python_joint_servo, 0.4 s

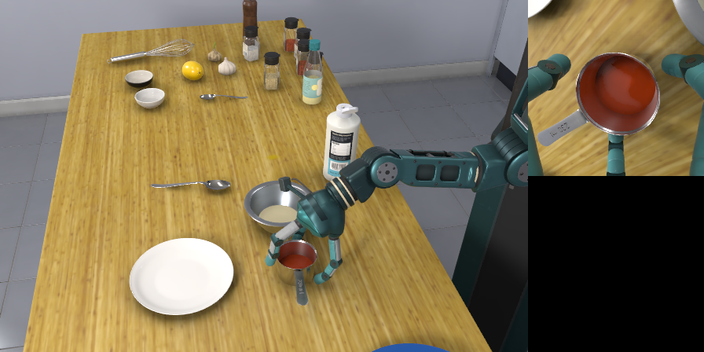R joints 48 0 97 21 -37 150, 403 -319 942, 28 -28 -92, -81 45 -38, 98, tips 0 -57 153, 49 29 153, -49 29 153. Torso joints 836. Camera 1088 90 1749, -65 -46 -61, -58 82 0
arm.servo_j([0.838, 0.003, 1.698, 0.359, -0.652, 2.626])
arm.gripper.move(0.098)
arm.move_thumb(0.000, -0.057, 0.153)
arm.move_index(0.049, 0.029, 0.153)
arm.move_middle(-0.049, 0.029, 0.153)
torso.move(0.836)

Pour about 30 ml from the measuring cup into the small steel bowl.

arm.servo_j([0.839, 0.004, 1.659, 0.379, -0.616, 2.601])
arm.move_index(0.050, 0.029, 0.153)
arm.move_middle(-0.050, 0.029, 0.153)
